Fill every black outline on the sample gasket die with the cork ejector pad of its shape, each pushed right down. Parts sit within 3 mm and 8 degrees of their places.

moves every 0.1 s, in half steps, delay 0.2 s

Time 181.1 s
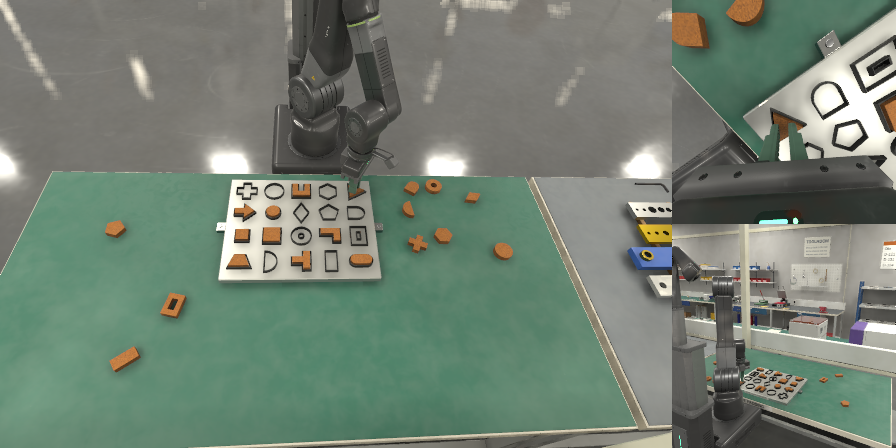C553 R529706430500600500455500411012e517563467

hold
hold
R500514500
R502502499500500500540
R510484493500496500540
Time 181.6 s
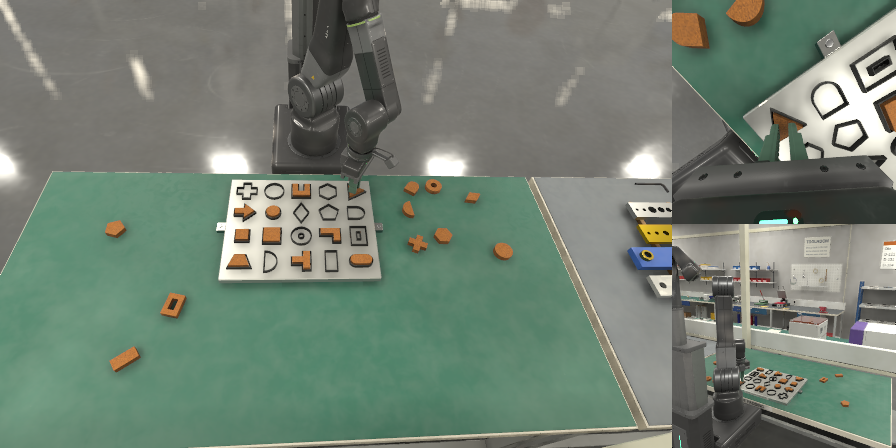C553 R529706430500600500455500411012e517563467

R525468487500494500540
R549468473500488500540
R572482461500484500529
R588492451500480500500
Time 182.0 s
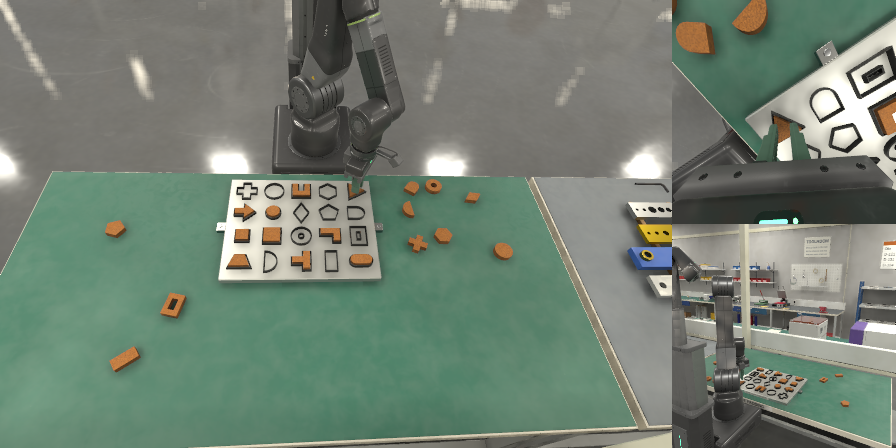C553 R532702429500600500457500410027e515563470

R591498450500478500500
R593500449500478500500
R594500451501480497500
R592500451501480497500
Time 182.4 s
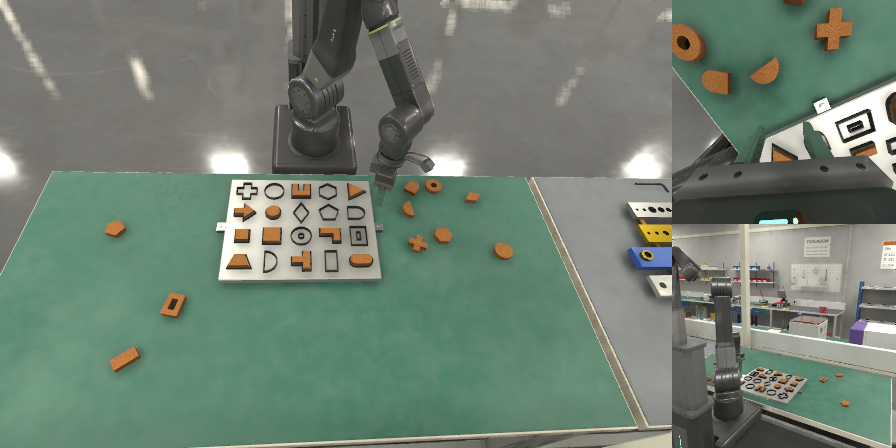C553 R549700419499600500470500405056e523565464

R591500450499478498500
R589500450500478500500
R584500453500480500500
R572502461499484498500
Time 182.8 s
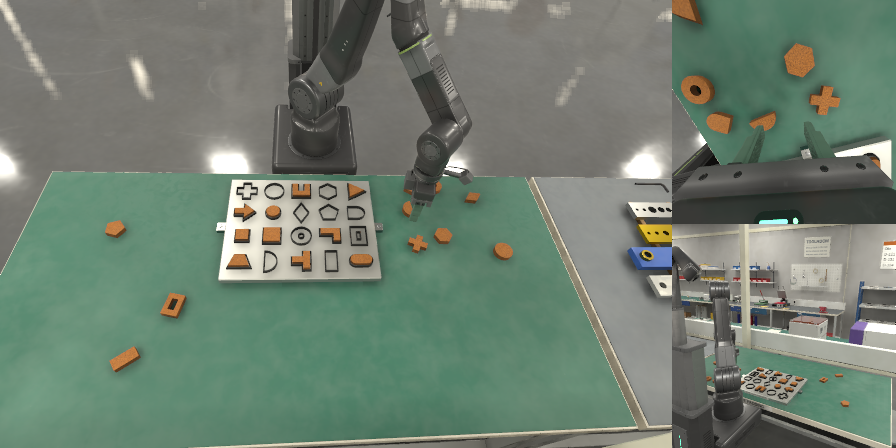C553 R570700408500600500485500401056e536570457

R557504470499488498500
R536504482499492498500
R517502490
R505500498499498498500
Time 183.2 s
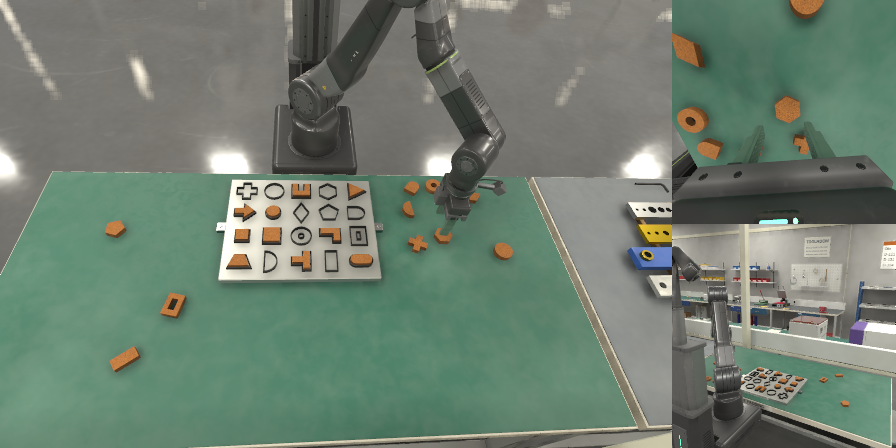C553 R584701400500600500497500400056e545576451

hold
hold
hold
hold
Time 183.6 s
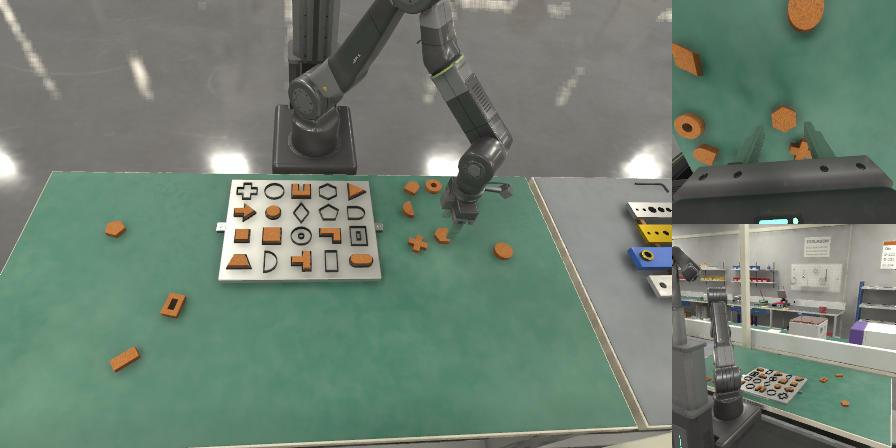C553 R588701398500600500500500400056e547578450

hold
R496498502
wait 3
R498504501
R498512501
R496526502
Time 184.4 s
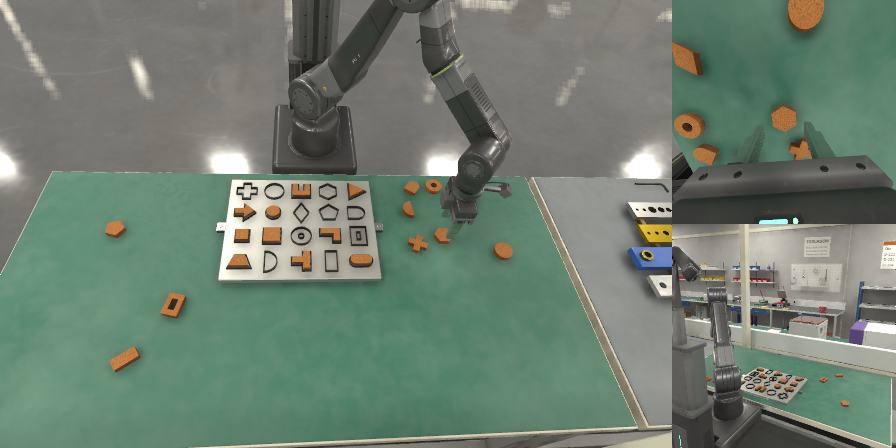C553 R588701398500600500500500400056e547577450

R496536502
R498538501
R498532501
R498522501
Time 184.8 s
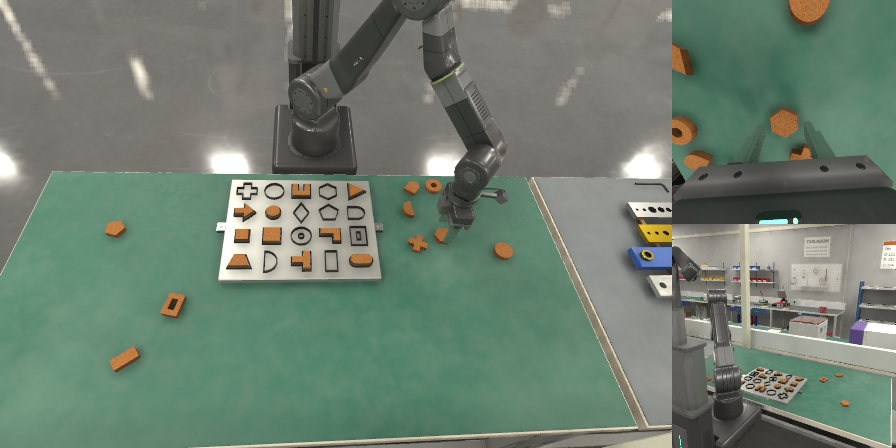C553 R588706398500600500500500400056e549580448

R498510501
hold
hold
R499500503501498502460
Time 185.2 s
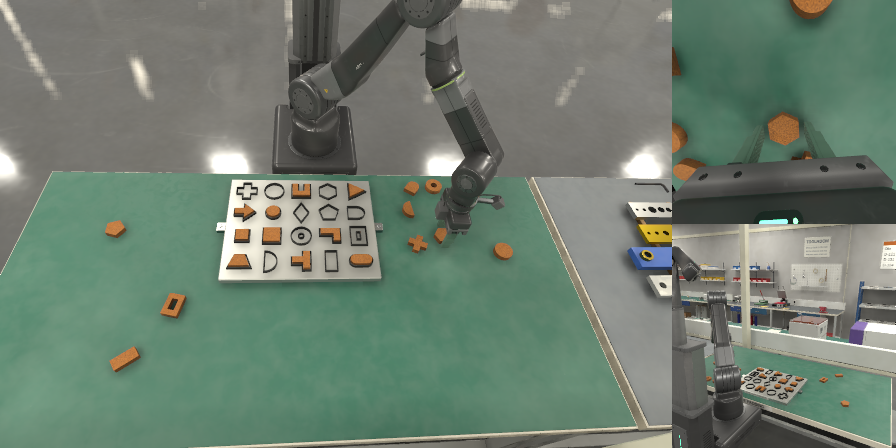C553 R588712398500600500500500400056e552582446

R499500503501498502460
R498498501500500500460
hold
R498498501499500498490
R498500501498500501490
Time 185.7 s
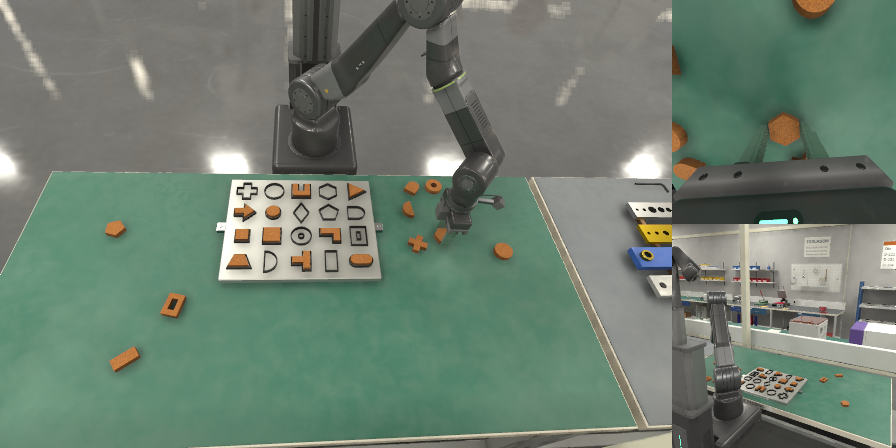C553 R588712398500600501501501400041e552582446

R498498501500500500490
R499498503500500500500
hold
hold
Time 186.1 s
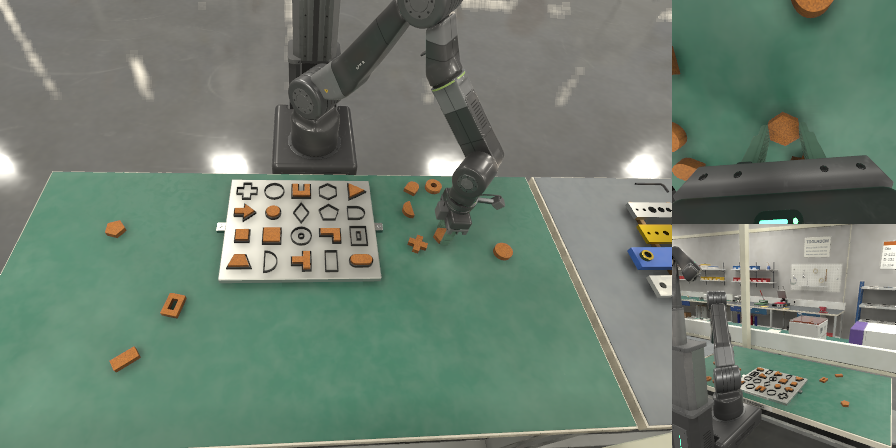C553 R588712398500600500501500400041e552582446

hold
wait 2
R496488502
R493474503
R476456509500504500500
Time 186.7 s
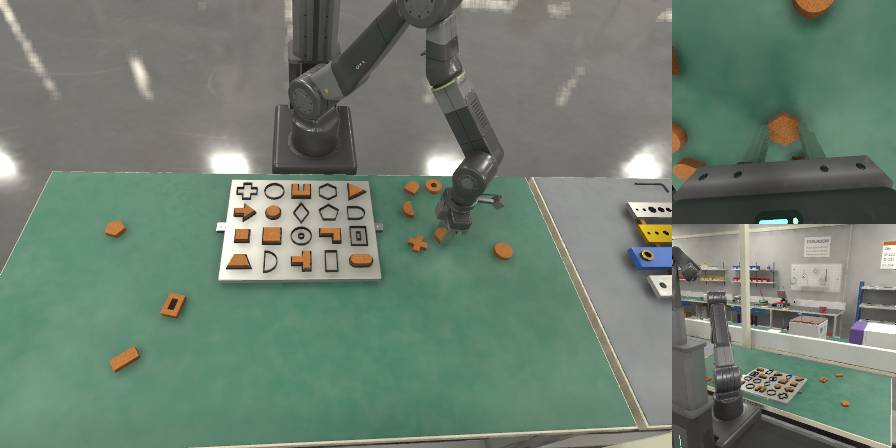C553 R588712398500600500501500400041e552582446

R454444519500508500500
R427452529500512500500
R411468536500516500500
R402484540500518500500
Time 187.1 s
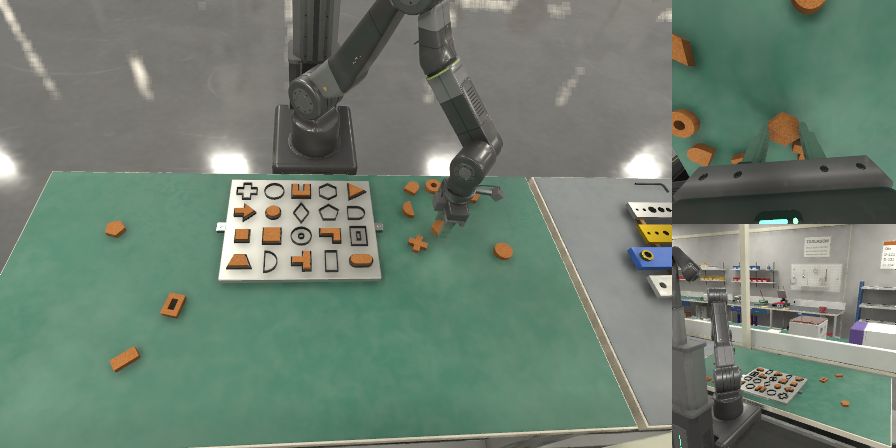C553 R583704400500600500498500400041e545577450

R400492541500518500500
R400498541500518500500
R398500542501518502500
R398500542501518502500
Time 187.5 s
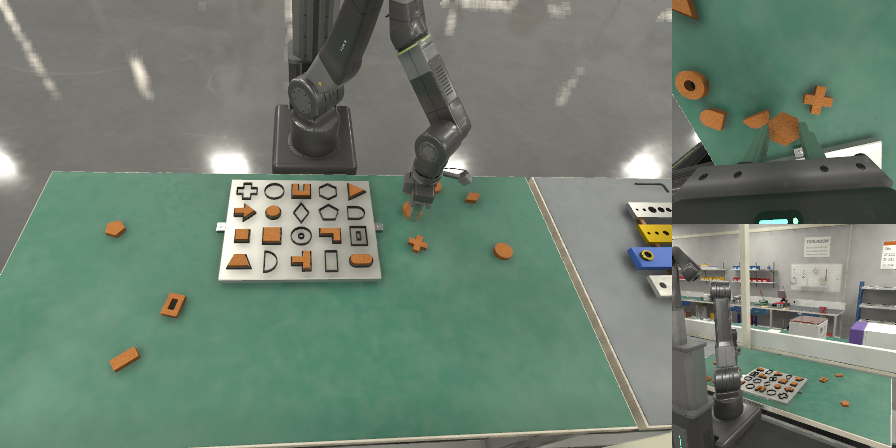C553 R566699407500600500487500401041e532569458

R399498539501518502500
R399498539500518500500
R400500541500518500500
R402502540501516502500
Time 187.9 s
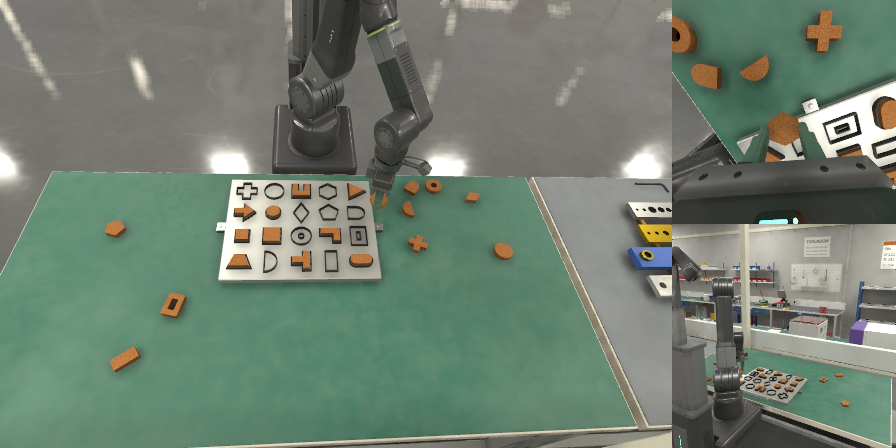C553 R542699417500600500472500404041e520564464

R407502538501516502500
R420506532499514503500
R436510525499510503500
R461510516500506500500
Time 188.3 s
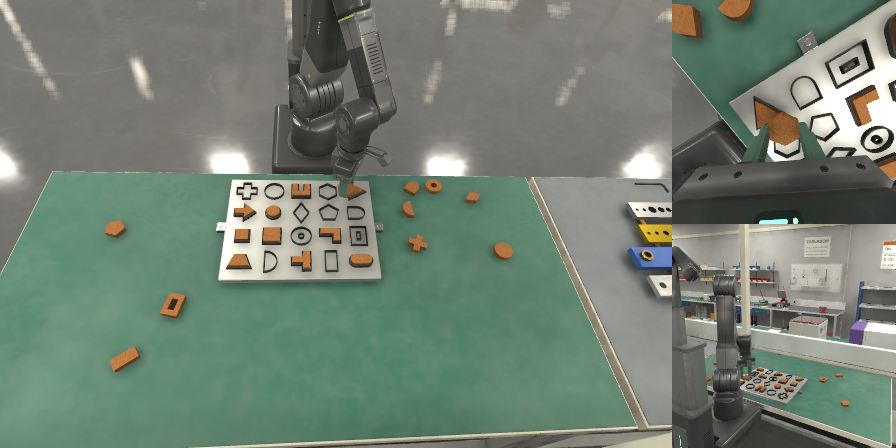C553 R523699424500600500461501408041e509562471

R479508507500504500500
R492504502
hold
hold
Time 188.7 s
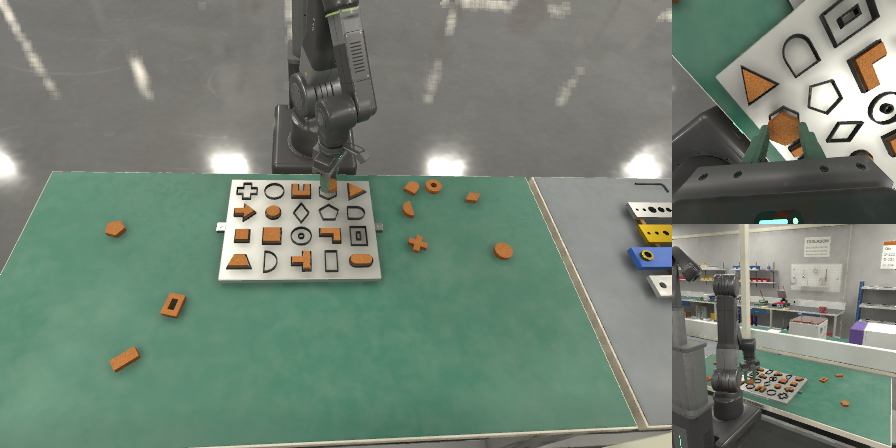C553 R511701429500600500455500411041e507561472

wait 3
R502500499
hold
R500500500
hold
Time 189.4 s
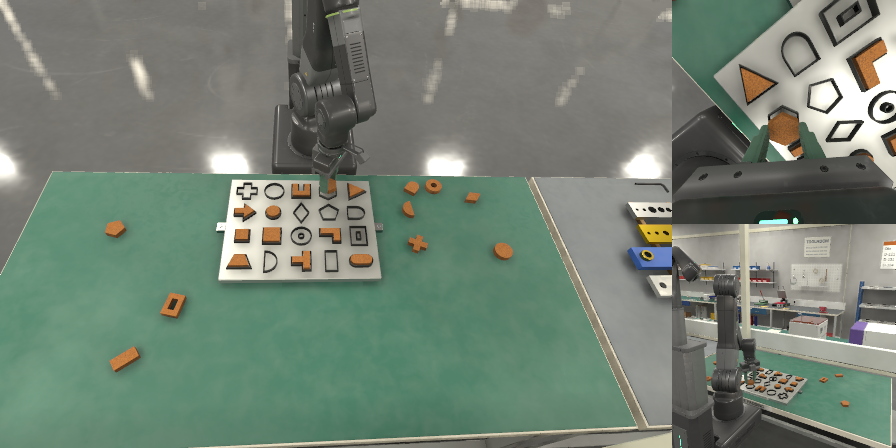C553 R511702429500600500455500411041e507561472

hold
R498502501
R498506501
R500512500
R500516500
R498516501
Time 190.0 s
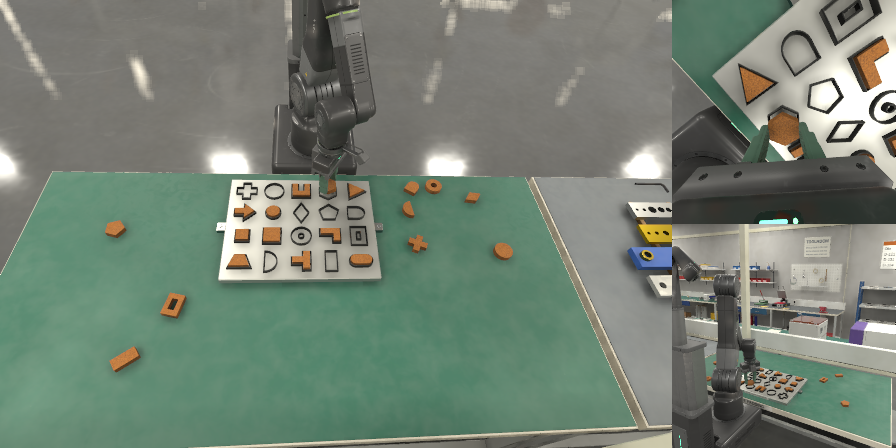C553 R511703429500600500455500411041e508561471

R498514501
R500510500
R500506500500500500510
R500508500500500500507
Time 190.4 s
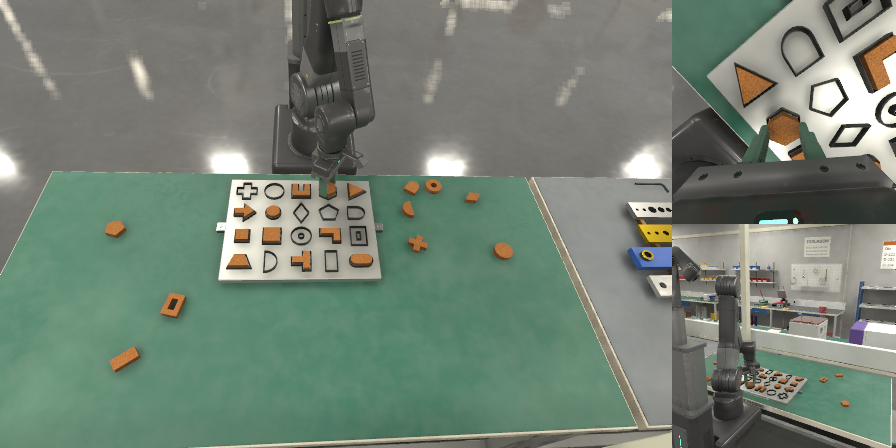C553 R511706429500600500455500411041e510562466

hold
R500506500
hold
hold
R500498500
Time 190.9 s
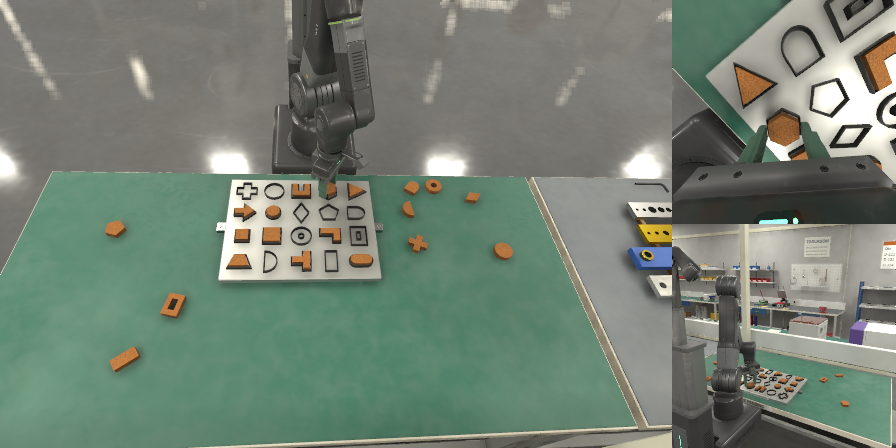C553 R511706429500600500455500411048e510563466

R500488500
R500478500
R501480502
R501488502
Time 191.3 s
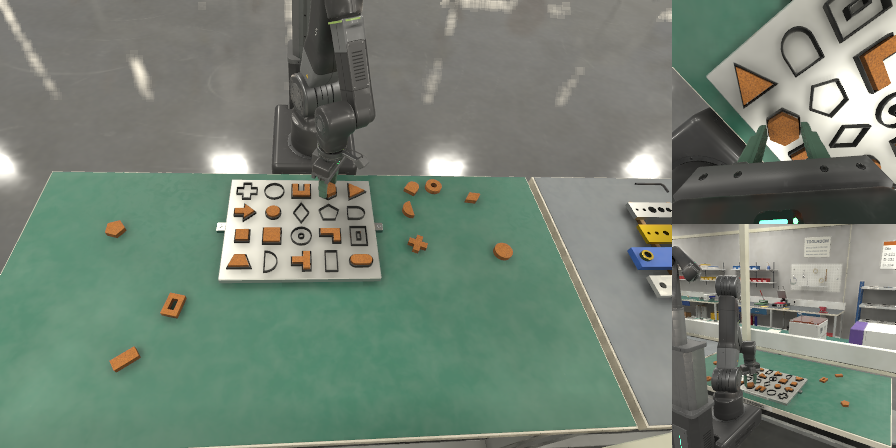C553 R511705429500600500455500411048e510562466

R500494500
hold
hold
R500500500500500500474
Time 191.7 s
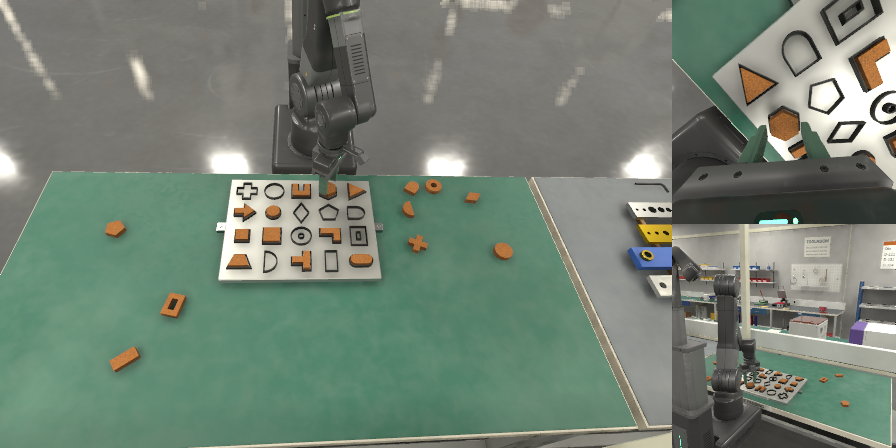C553 R511703429500600500455500411048e508561471

hold
hold
hold
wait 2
R500502500
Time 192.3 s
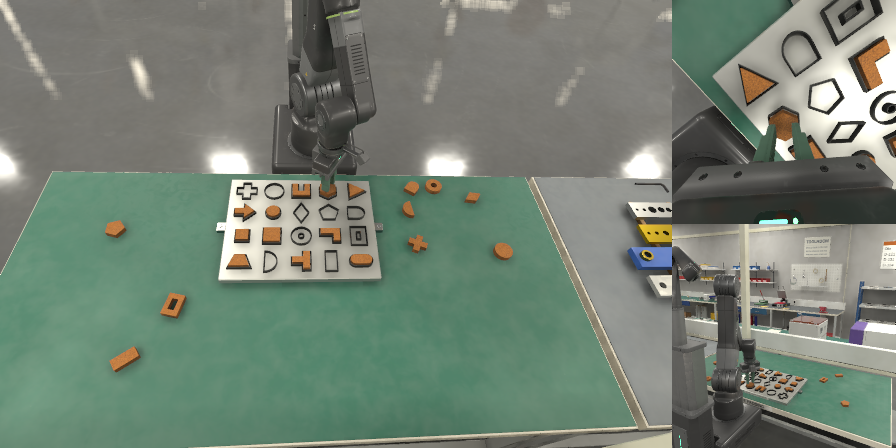C553 R511703429500600500455500411022e508561471

R500508500
R498516501
R498516501
R500514500
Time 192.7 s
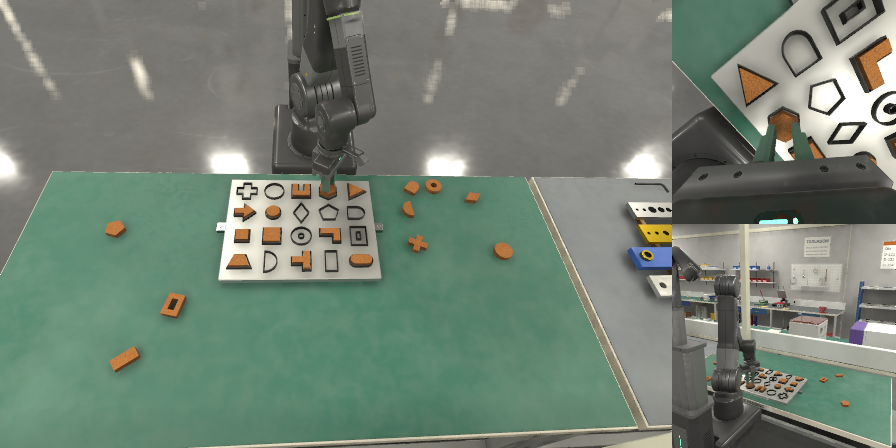C553 R511703429500600500455500411022e508562470

R500518500
R500520500
R498524501
R498526501
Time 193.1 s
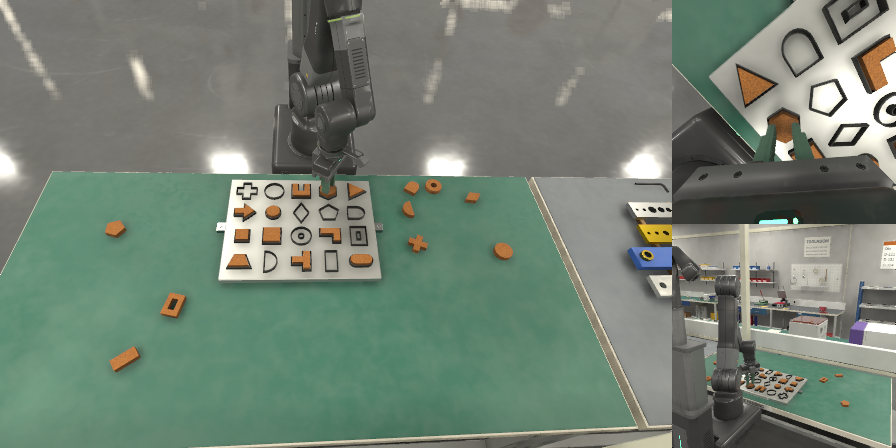C553 R511705429500600500455500411022e510562467

hold
hold
R498512501
R500502500500500500522
R513484500
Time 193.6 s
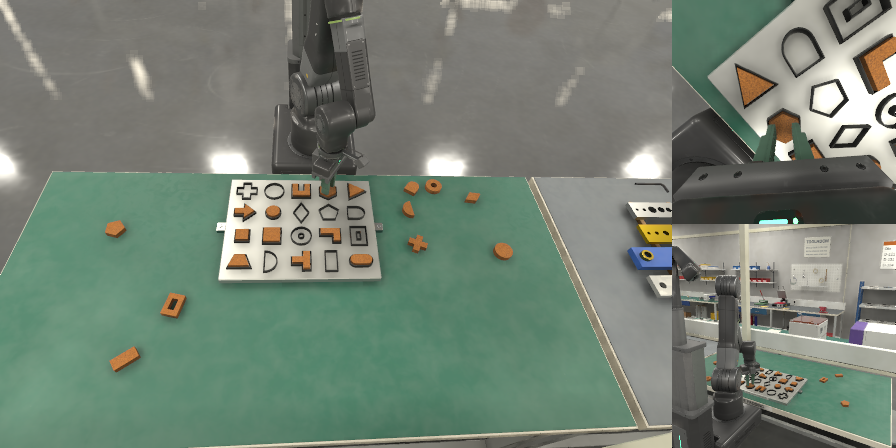C553 R511706429500600500455500411022e510562466

R532466503500496500500
R561468503500492500500
R587484502500492500500
R604494501500490500500
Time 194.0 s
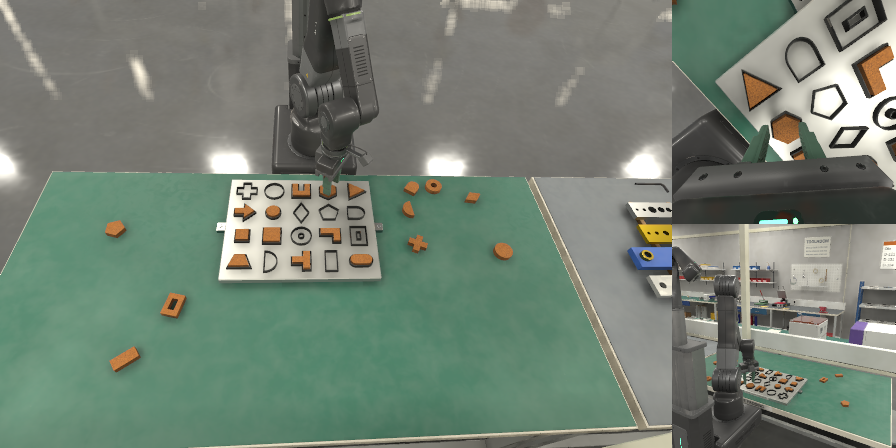C553 R514702429500600500456500410044e508562472

R609498503502488499500
R610500505502488499500
R610502505500490500500
R609500503499490498500
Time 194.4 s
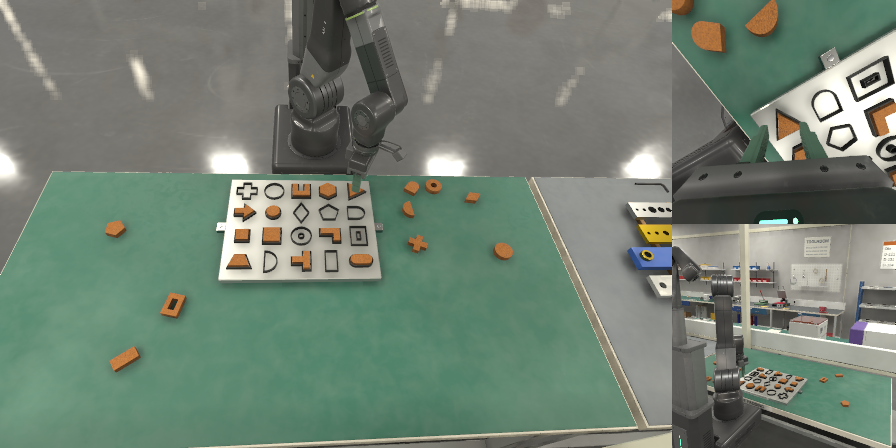C553 R532700430499600500462499408044e514562472

R609500503501488497500
R609500503501488497500
R609500503501488497500
R607500504502490499500
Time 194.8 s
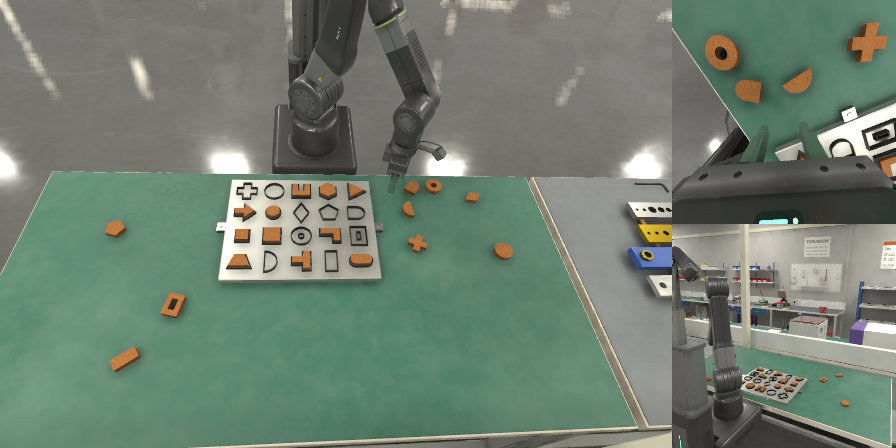C553 R558700431499600500470500405044e526564470

R607500504500490500500
R607500504499488498500
R607500504501488497500
R605500503501488497500
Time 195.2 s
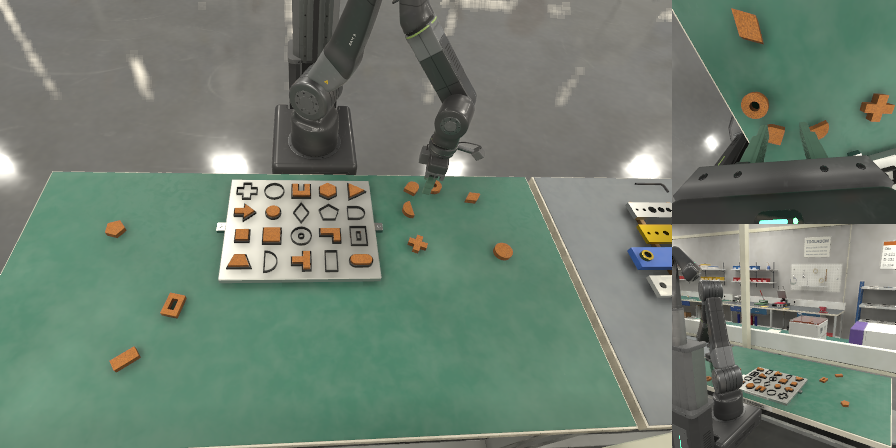C553 R582700432499600500478500402044e539569469

R600500503499490498500
R585502503500492500500
R567504502500494500500
R542504501499496498500
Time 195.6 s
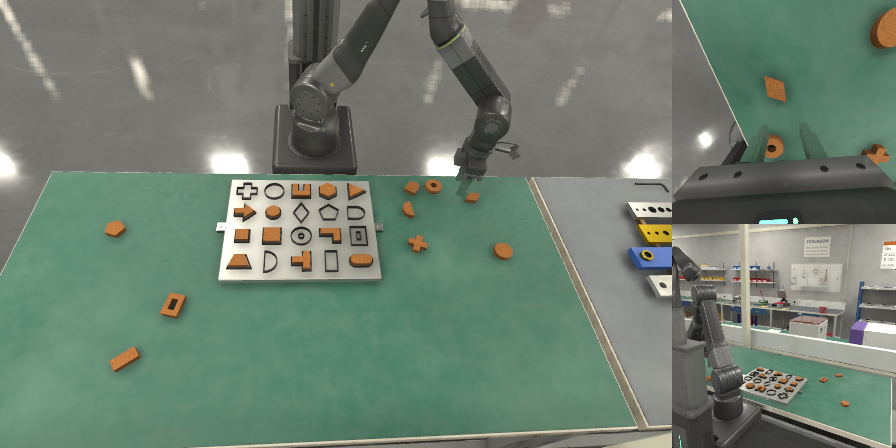C553 R605700432500600500487500401044e552575468

R520502500
R504502500502498499500
R501500502
hold
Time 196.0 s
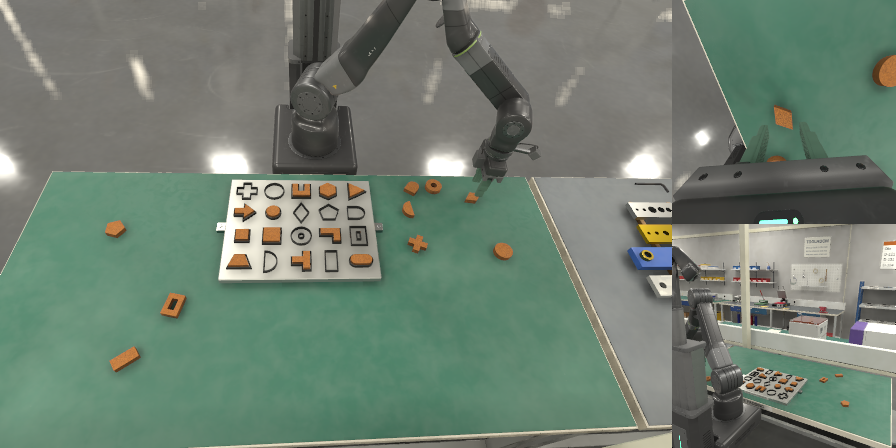C553 R615701433499600500490500401044e558579468

hold
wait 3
R496498500
hold
hold
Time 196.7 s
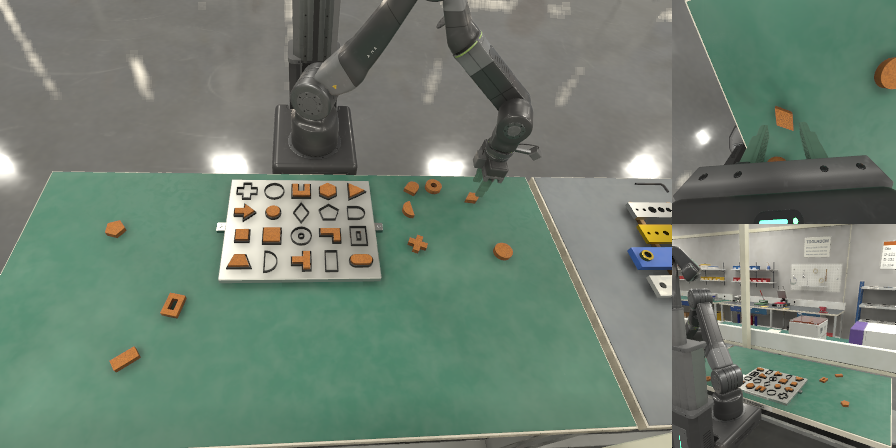C553 R616701433500600501490501400044e558579467

hold
R498506501
R498512501
R497524499
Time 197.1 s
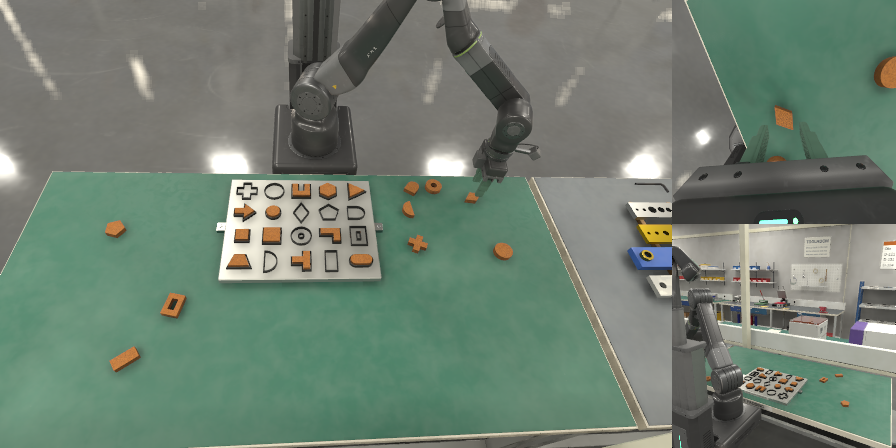C553 R615701433500600501490501400044e558579467

R497534499499502498500
R497538499
R498532501
R498520501
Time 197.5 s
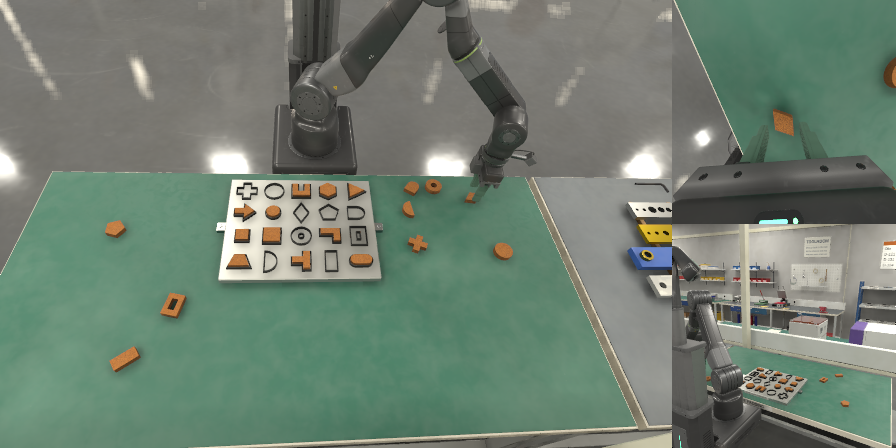C553 R615708433500600500490500401044e561581466

R498512501
hold
hold
R500498500500500500460
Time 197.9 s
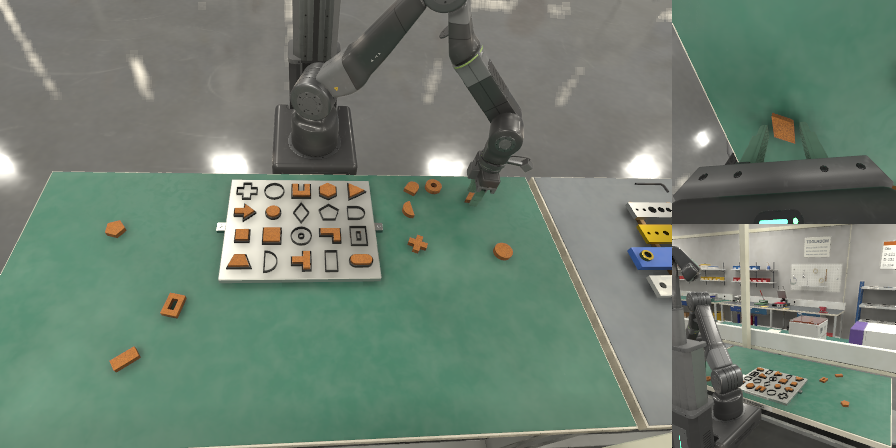C553 R615712433500600500490500401044e564583466

R500498500500500500460
R498498501500500500460
hold
hold
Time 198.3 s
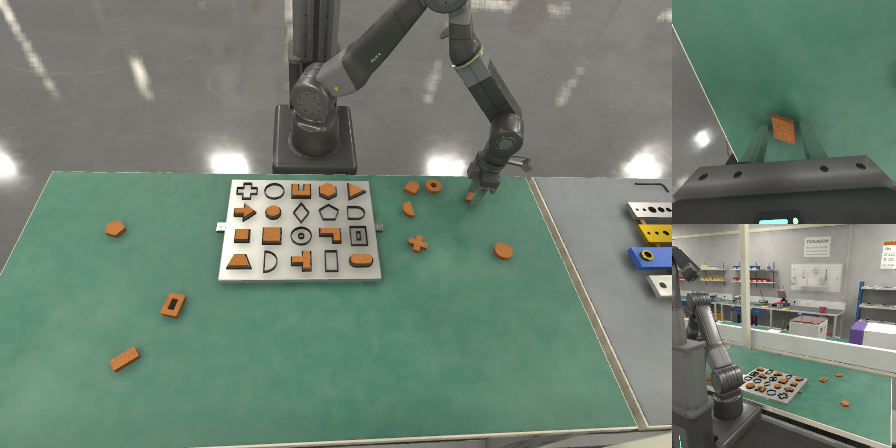C553 R615712433500600500490500401044e564583466

R497500499500500500471
hold
hold
hold
hold
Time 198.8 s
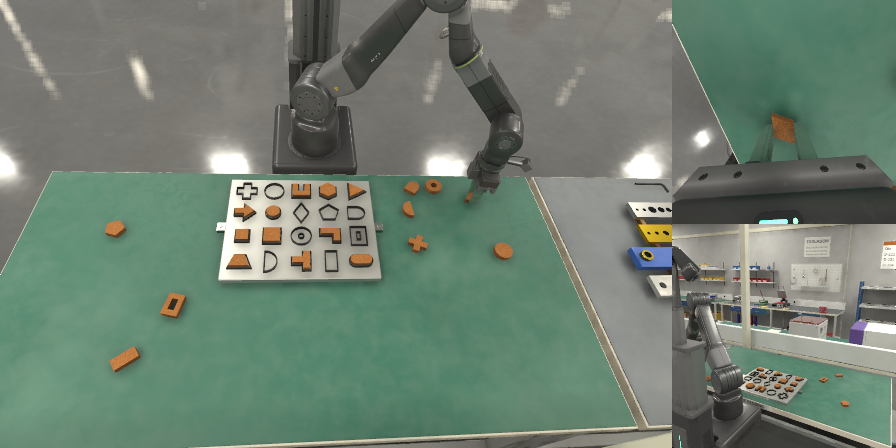C553 R615712433500600500490500401028e564583465

hold
R498488501
R493472499500498500500
R472454495500492500500
R445444490500484500500
R418452485500478500500
R400470482500474500500
